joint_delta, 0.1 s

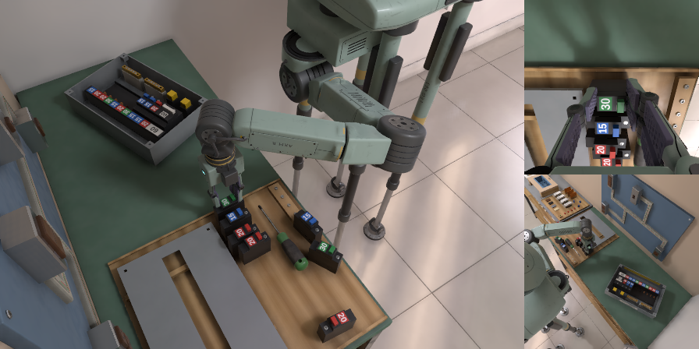R joints -89 103 71 123 68 98 53, 566 153 88, 0 0 -100, -100 3 0, 39. Torso joints 560. Base. Camera 792 680 923, -32 -51 -80, -84 54 -1

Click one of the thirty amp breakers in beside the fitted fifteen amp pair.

R510523468483466518490491
